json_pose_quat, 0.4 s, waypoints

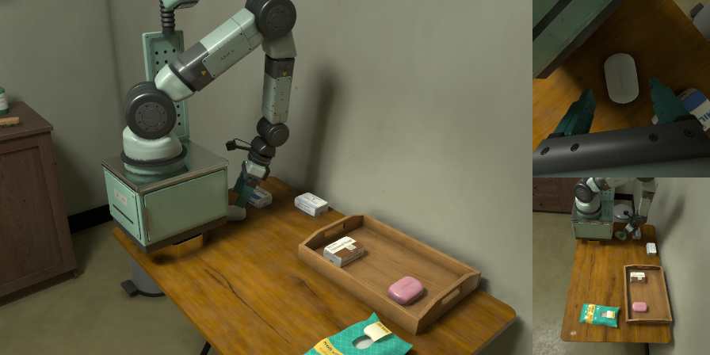R 18 218 73, -23 -37 -90, -85 53 0, 77. Camera 1018 -517 731, -69 58 -43, 64 77 1
{"arm": {"position": [0.018, 0.218, 0.073], "rotation": [0.195, 0.471, -0.853, 0.106], "gripper": 0.077}}

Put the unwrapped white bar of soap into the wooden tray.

{"arm": {"position": [0.004, 0.196, 0.028], "rotation": [0.197, 0.465, -0.856, 0.108]}}
